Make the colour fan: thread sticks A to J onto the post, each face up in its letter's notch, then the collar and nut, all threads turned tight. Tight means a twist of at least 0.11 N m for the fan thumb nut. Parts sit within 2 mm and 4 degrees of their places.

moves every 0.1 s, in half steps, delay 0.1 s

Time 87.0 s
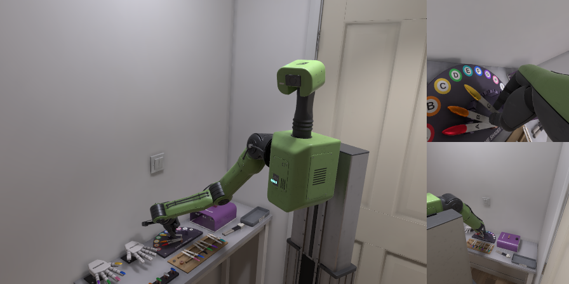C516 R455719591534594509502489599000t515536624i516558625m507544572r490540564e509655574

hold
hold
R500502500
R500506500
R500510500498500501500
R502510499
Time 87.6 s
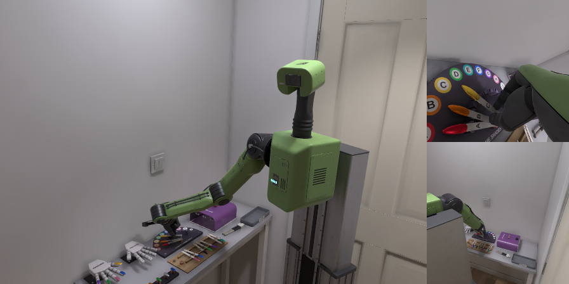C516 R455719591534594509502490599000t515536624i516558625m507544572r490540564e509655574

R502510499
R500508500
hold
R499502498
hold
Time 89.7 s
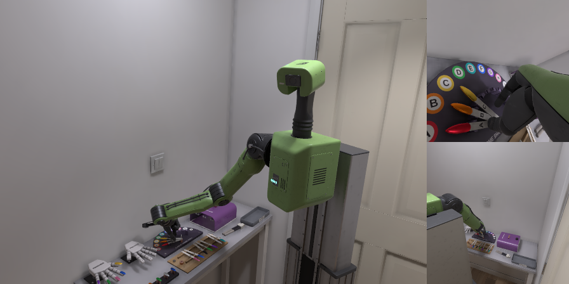C516 R455720591533594509502490599011t514529624i515565625m507544574r490540566e509655573

R499474498504500499500
R499472498
R500472500504500499500
R500478500
R502484499502500499500
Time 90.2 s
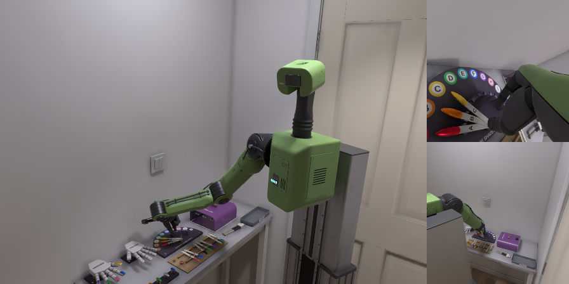C516 R455714591534593511502487599011t514529624i515565625m507544574r490540566e509654575

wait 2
R500500500
hold
R500498500
R500488500e500488500
R500470500e500470500
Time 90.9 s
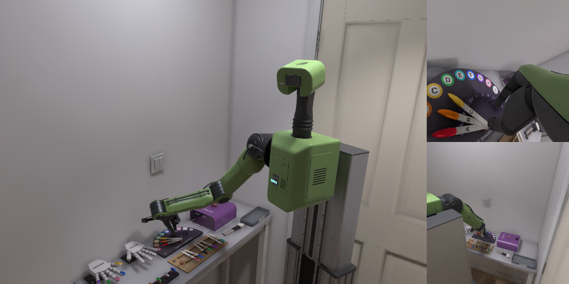C516 R455713591534593512502487599011t514529624i515565625m507544574r490540566e509654576

R500454500e500456500
R502446499e501452502
R502444499e501452504
R502446499e501452502
R501452502e500454500
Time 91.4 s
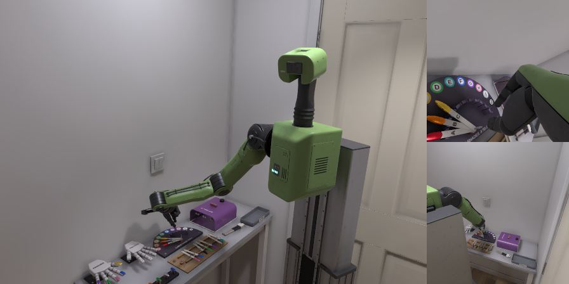C516 R455701591534593512502486599011t514529624i515565625m507544574r490540566e509644576

R501462502e499456498
R500476500e501468496
hold
hold
hold
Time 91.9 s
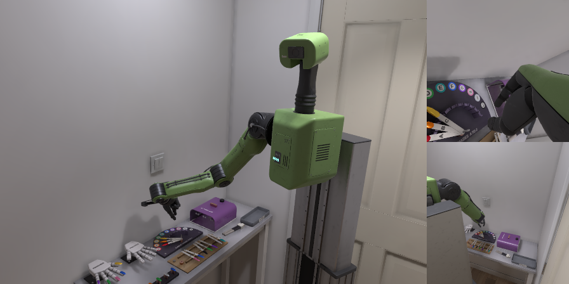C516 R455693591534593512502487599011t514529624i515565625m507544574r490540566e509634576

hold
hold
R504506499498488499500t501501500i500499500
R508514500495474497500t501502500i500498500m500500499r500500499
R513524500491454496500t500503500i500497500m499500500r500500501
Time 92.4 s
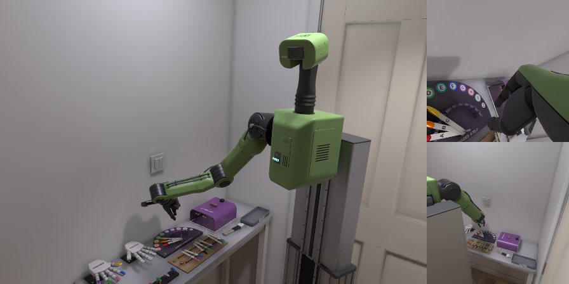C516 R455694591534593512499488599010t515529624i515565625m507544574r490540566e510635576

R514528498488438495500t500502500i500498500r500500501
R519530494488430495500t500502500m500500499r500500499
R521528494490430495500t500501500i500499500m500500501r500500499
R522528491491430492500t500501500i500498500m500500499
R522526489491432492500t500501500m500500501r500500501
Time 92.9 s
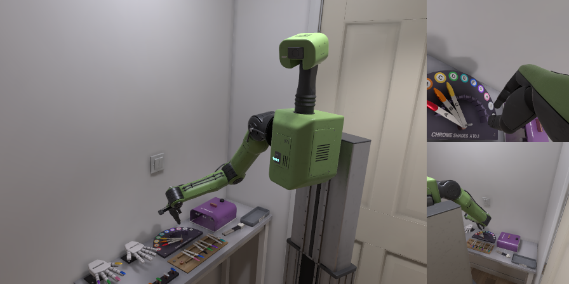C516 R460700591530593521448497585006t515532624i516562625m506544573r490540565e525634587

R524524489492430494500t500502500m500500499r500500499
R528520488494430493500t500501500m500500501r500500501
R530516489494430493500
R532514489496430493500t500499500
R534512488496430493500
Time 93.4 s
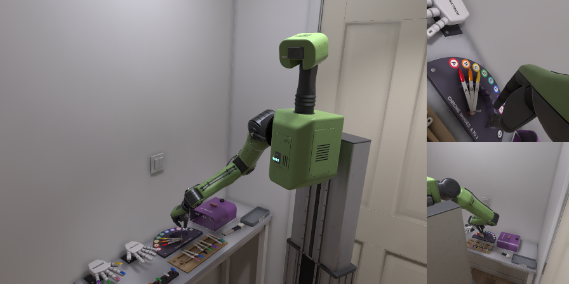C516 R467706589517593533405507531004t515534624i516560625m506544574r490540566e539624601

R534512488496430493500
R538510489496432493500
R542510488494432493500
R546512487493430496500
R549516488491430496500
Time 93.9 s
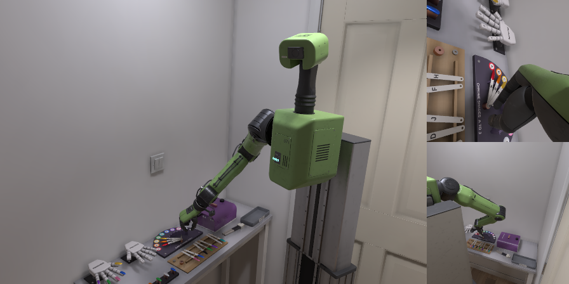C516 R475709586503593536404513475004t515533624i516560625m506544574r490540566e543613609

R548520492488436501500
R549526496485444506500
R541534498482458511500
R535538500482472516500
R523532500486486515500
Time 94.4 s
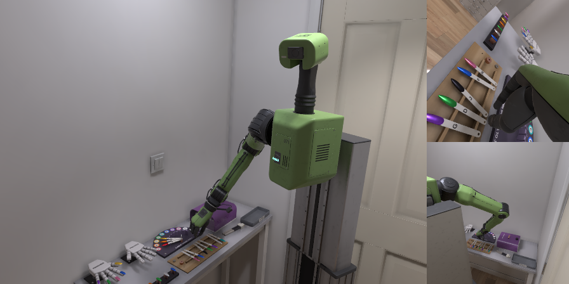C516 R487716584481596520432502426004t515533624i516560625m506544574r490540566e551611610

R512524499491494511500
R501512498
R500504500
hold
R500500500
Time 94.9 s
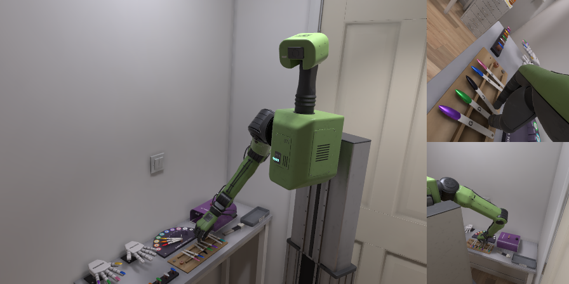C516 R489721584474595514436493423004t515533624i516560625m506544574r490540566e554615608

hold
R502508501499500502500
R503516503499500504500
R503520503501502504500
R502516499501502504500
R502510499
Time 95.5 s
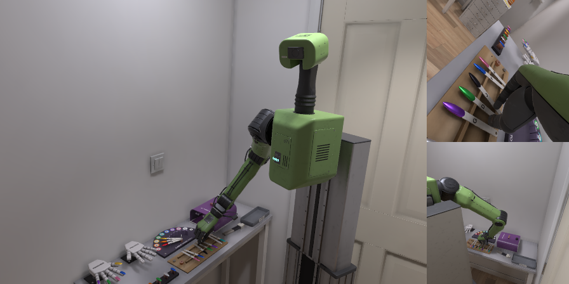C516 R489723584472595514436492424004t515533624i516560625m506544574r490540566e556618605

R500506500501500502500
R500506500
R500504500501500502500
R499504498
R499504498
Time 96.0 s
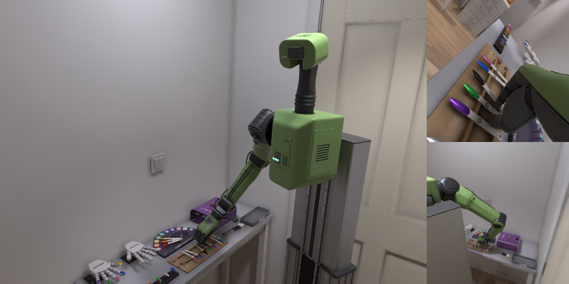C516 R489725584470594514436491424004t515533624i516560625m506544574r490540566e556621604

R499504498
R498502499501500502500
hold
R499500498500500500500
hold
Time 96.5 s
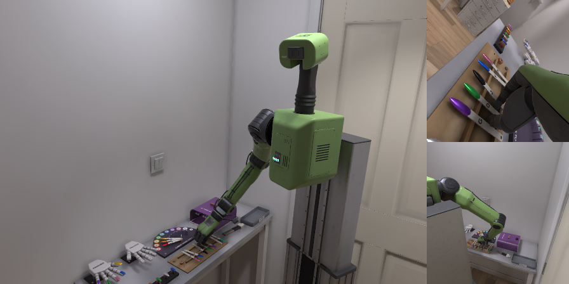C516 R489726584469594515436490424004t515533624i516560625m506544574r490540566e557622603

hold
Rt500504500i501496500
Rt500505500
Ri501495500
Rt500501499i500498499
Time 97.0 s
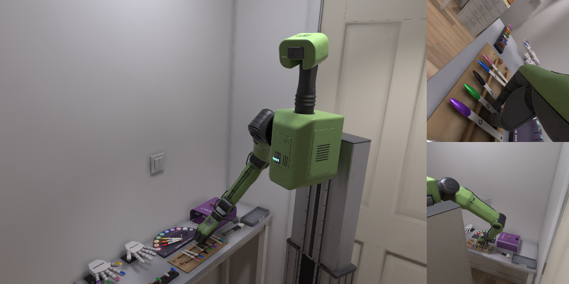C516 R489726584469594515436491424001t515535625i516558626m506544574r490540566e557622603

Rt500501499m500500499r500500499
Rm500500498r500500498
hold
hold
R500500500
R500504500
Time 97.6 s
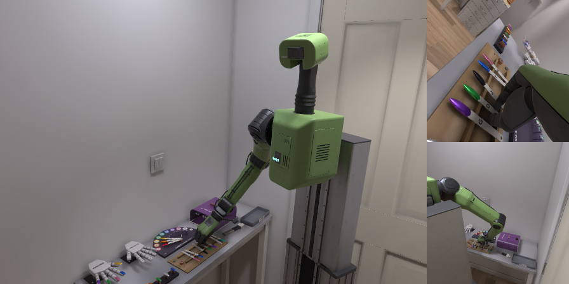C516 R489726584469594515436491424001t515535624i516557625m506544572r490540564e557622603

R500508500501500502500
hold
hold
hold
R498482501500500494500
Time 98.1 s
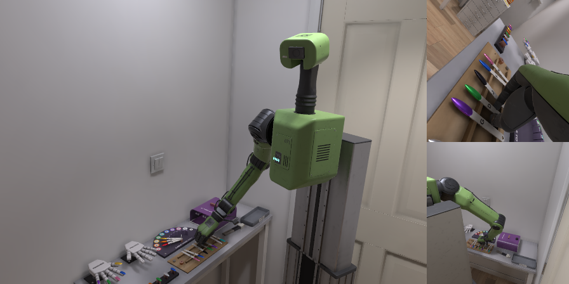C516 R489727584468594515436490424001t514535624i516558625m506544572r490540564e557623602

R494460502500500487500
R475442501505506482500
R460436499510518478500
R448444501513536482500
R443460506513552488500
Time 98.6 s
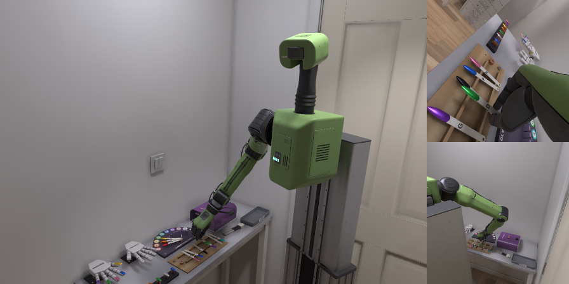C516 R485716584481596520431501428001t515535624i516557625m506544572r490540564e550611610

R443474510509564495500
R448486515506570500500
R451494518503572503500
R455498517502572506500
R459502516502572506500
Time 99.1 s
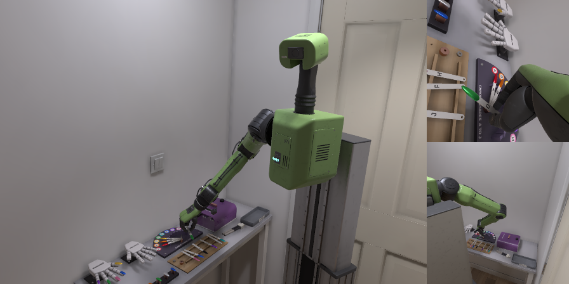C516 R472710588501595531403509476001t515535624i516557625m506544572r490540564e542613609

R462504513502572506500
R465504514502572506500
R468502513502572506500
R472502512502572506500
R474500512502570506500
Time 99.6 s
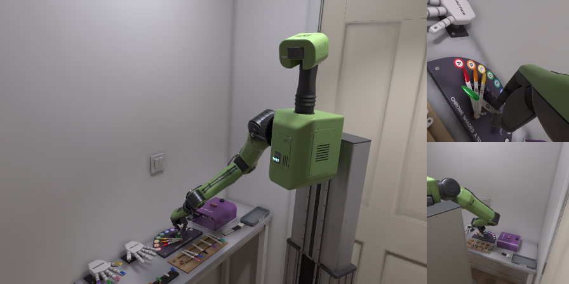C516 R462711591517595525412504547001t515535624i516557625m506544572r490540564e535630594

R477498513503572503500
R481498512505572503500
R482498509507572502500
R486496510507570502500
R490496507509570502500
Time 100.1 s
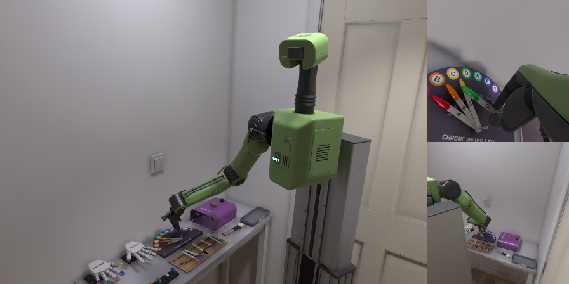C516 R457712593526596514453500588001t515535624i516557625m506544572r490540564e523636583

R493496504509570502500
R494498500511570503500
R498498499511564503500
R500498500509548502500
R502498499507530502500
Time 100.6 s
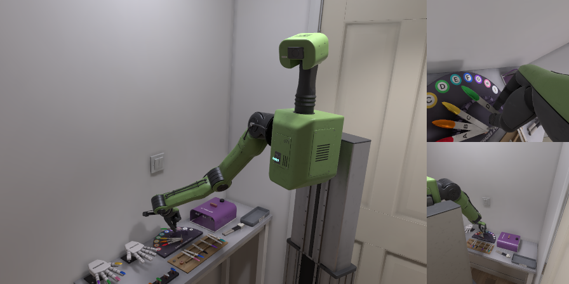C516 R455711593529595504514492599001t515535624i516557625m506544572r490540564e505636568

R502498499504514501500
hold
R502500499500500500500
hold
hold
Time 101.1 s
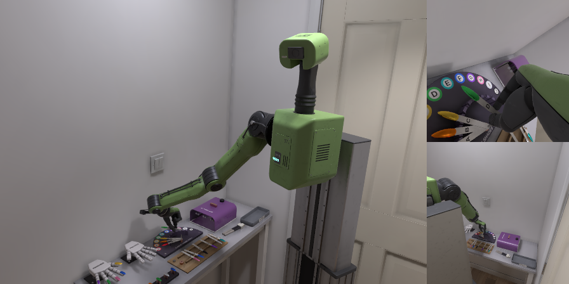C516 R456711593529596503528489595001t515535624i516557625m506544572r490540564e501635565

R500508500e501510502
R500520500e501522502
R500526500e500528500
R498518501e500518500
hold
